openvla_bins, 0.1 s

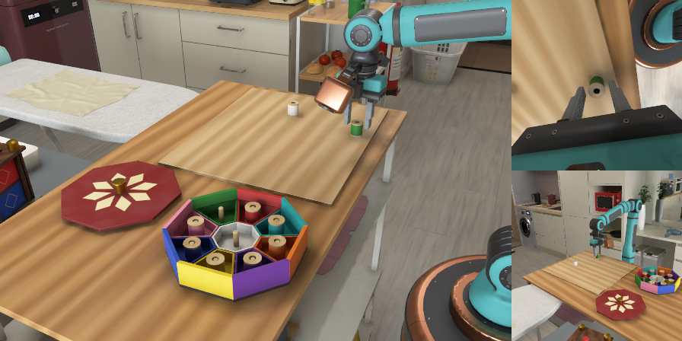R 251 -121 1227, 2 86 52, 84 26 -47, 43. Base. Camera 579, -2 -86 -52

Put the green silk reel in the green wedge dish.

128 129 128 128 128 128 7 128 128 128
